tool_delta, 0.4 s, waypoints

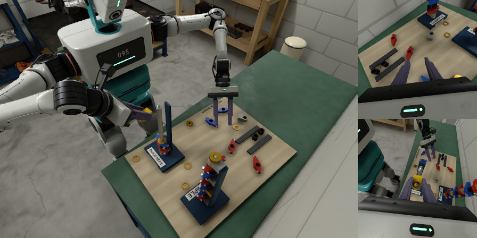R -110 502 451, 46 74 49, 74 -1 -67, 29. L 207 742 609, 4 74 -67, -100 -1 -7, 51. Base. Camera 835, 0 76 65, 100 -1 0

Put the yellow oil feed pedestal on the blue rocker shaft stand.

R525497478488501515471 L462419504528500471500 B500500500
